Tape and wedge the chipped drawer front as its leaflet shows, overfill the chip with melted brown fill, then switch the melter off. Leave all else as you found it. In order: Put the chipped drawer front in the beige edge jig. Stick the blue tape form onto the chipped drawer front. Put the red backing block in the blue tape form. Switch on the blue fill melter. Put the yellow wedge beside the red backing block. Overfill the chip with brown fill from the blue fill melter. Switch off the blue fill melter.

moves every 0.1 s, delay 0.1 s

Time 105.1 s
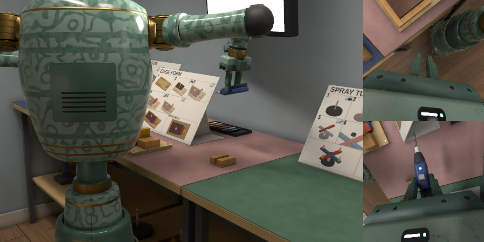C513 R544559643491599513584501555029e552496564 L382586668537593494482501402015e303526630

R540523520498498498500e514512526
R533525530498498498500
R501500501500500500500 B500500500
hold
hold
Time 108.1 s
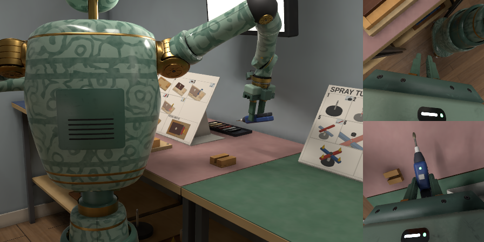C513 R565583630491599511583501556029e554486567 L390605653537593494482501402015e309549617

R499500502
hold
hold
hold
hold
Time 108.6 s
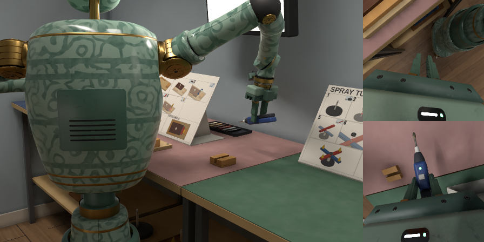C513 R567583626492599511583501556029e556486563 L392605649537593494481501402015e311549613

Re502508494
Re505519486
Re506527482
R500500499e506529483
Re505530484
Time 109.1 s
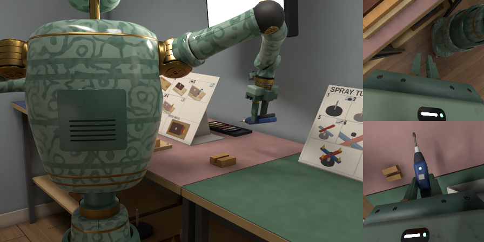C513 R567583626492599511583501556029e558493558 L392605649537593494481501402015e311549613

Re505532486
R499500500e504533488
R499500500e503533489
Re503533493
Re502533494
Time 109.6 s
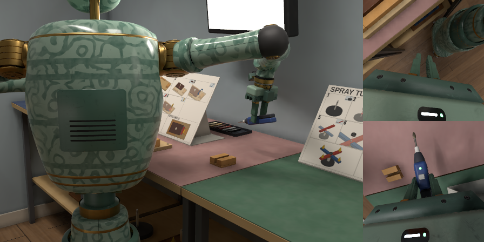C513 R567583626492599511583500556029e560509551 L392605649537593494481501402015e311549614

Re501526496
hold
hold
R501503511499499500500
R503507523499497500500
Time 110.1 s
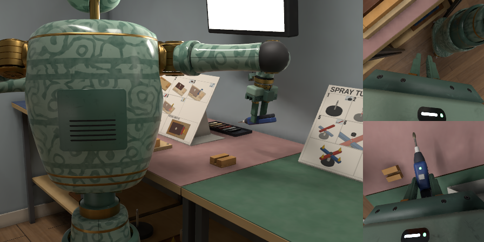C513 R567583626492599511583500556029e561520549 L392605649537593494481501402015e311549613

R505512536498496499500e518505539
R506514545498495497500e519508549
R507515550498495497500e517508555
R507514551499494497500e512507554
R506515550499495497500
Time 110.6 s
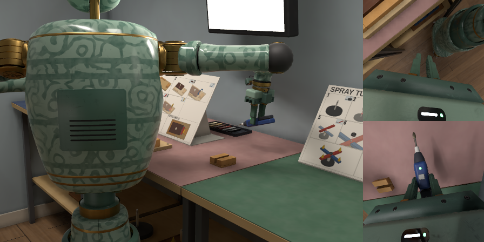C513 R570590648493600506578501563029e569522570 L392605649537593494481501402015e311549613

R505514551499496497500
R502512551499497498500
R498511551500499498500
R494510552500502499500
R490508552501503499500
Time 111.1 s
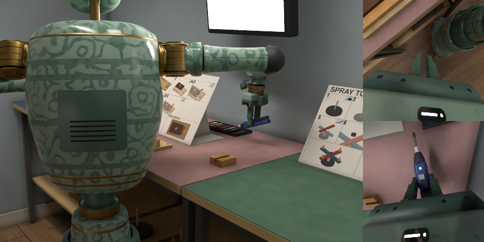C513 R570597675496600503575501567029e570526599 L392605649537593494481501402015e311550614

R488506551501504500500e484505550
R487505549
R486503547501502499500
R486504543
R487502537
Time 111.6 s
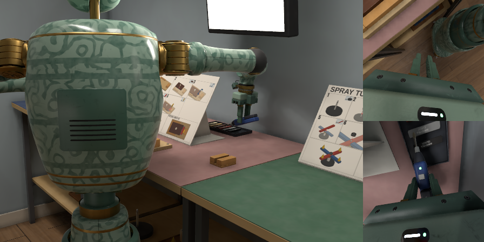C513 R563600701496600503578501563029e561530626 L392605649537593494481501402015e311549613

R489501528
R494499516501501500500
hold
hold
hold
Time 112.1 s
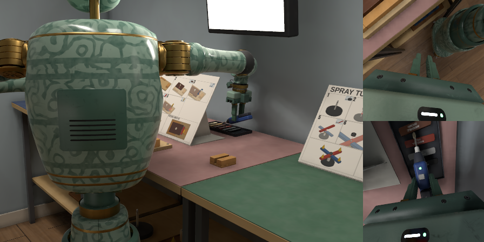C513 R559601711496600504578501562029e553532638 L392605649537593494481501402015e311549613

hold
R498503504
R496507509
R495509510
R496509508
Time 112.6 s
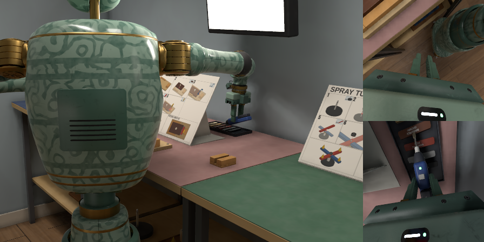C513 R558603713495600504578501562029e551533640 L392605649537593494481501402015e311549613

R498507505
R499505502
hold
hold
hold
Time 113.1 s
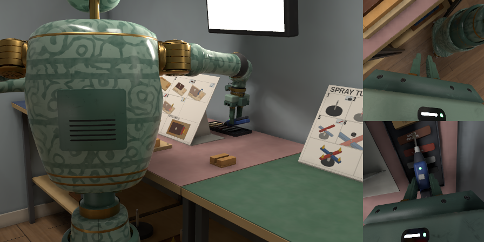C513 R557606715494600505578501562029e548535642 L392605649537593494481501402015e311549613

hold
hold
hold
hold
hold
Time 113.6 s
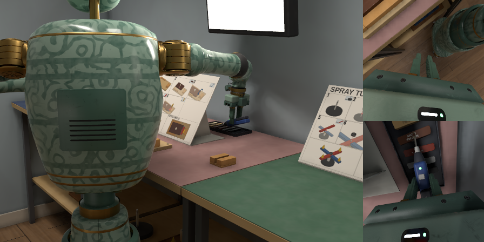C513 R557606715494600506578501562029e548535642 L392605649537593494481501402015e311549613

hold
hold
hold
hold
hold
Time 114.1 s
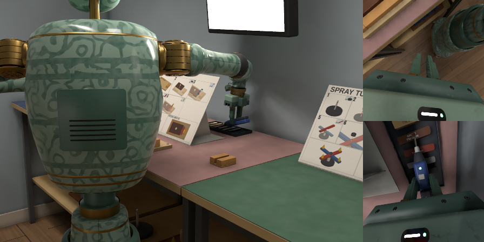C513 R557606715494600506578501562029e548535642 L392605649537593494481501402015e311549613

hold
hold
hold
hold
R501493497
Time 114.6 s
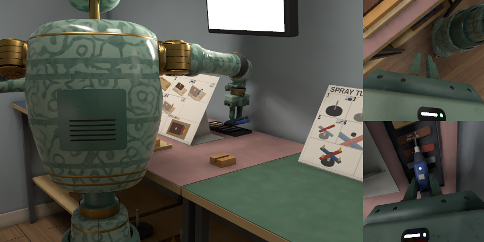C513 R557606715494600506578501562029e548535642 L392605649537593494481501402015e311549613

R502484495
R506482484
R511488469e528487469
R517494455
R518496449499499501500
